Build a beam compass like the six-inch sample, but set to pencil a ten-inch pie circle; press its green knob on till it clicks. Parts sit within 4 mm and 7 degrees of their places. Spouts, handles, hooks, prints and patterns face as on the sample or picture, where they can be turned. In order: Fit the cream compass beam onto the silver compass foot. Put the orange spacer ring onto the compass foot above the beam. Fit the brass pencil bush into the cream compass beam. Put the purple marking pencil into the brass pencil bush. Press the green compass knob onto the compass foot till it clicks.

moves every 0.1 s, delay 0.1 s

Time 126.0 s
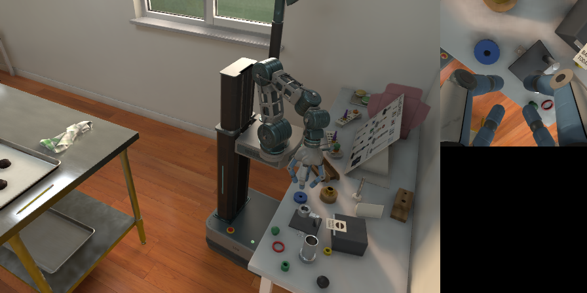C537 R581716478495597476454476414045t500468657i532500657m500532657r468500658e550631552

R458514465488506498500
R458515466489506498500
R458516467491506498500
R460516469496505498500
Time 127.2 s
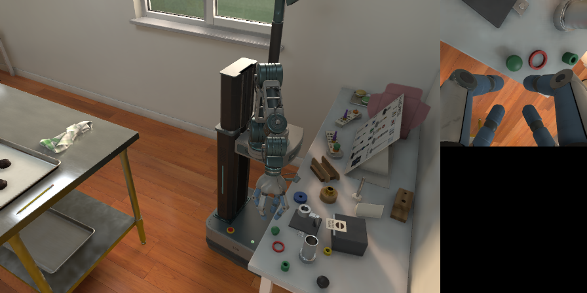C537 R548729453496594466440470426045t500468657i532500657m500532657r468500658e549629537

hold
R502502498503500500500
R504505496506500500500
R508510493510500499500
R510514491513500498500
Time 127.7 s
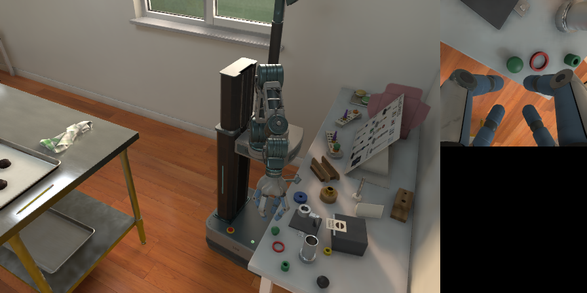C537 R549730453496595470440474424045t500468657i532500657m500532657r468500658e550629533

R511516489516500498500
R513518489516500499500
R511520491513500499500
R507521494509500499500
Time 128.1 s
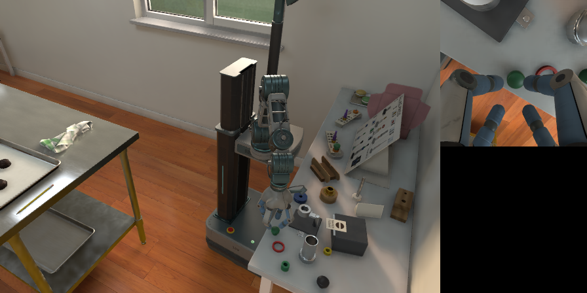C537 R555738449499600494440494421045t500468657i532500657m500532657r468500658e554635512

R503519497505500499500
R501515499
R500508500
R500503501
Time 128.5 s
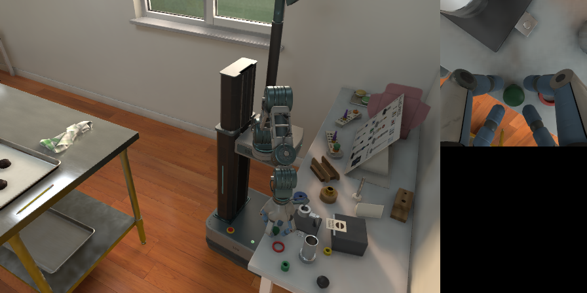C537 R556745448500600501440501420045t500468657i532500657m500532657r468500658e554638506

hold
hold
Rt500505500i495500500m500496500r505500500
hold
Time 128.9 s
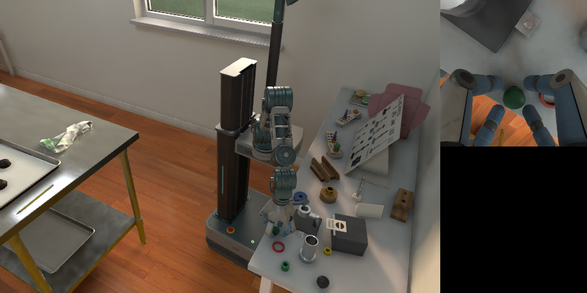C537 R556745448500600500440500420044t500469657i531500657m500532657r469500658e554638506

Rt500505500i495500500r505500500
Rt500505500i495500500m500496500r505500500
Rt500505500i495500500m500496500r505500500
Rt500505500i495500500m500496500r505500500
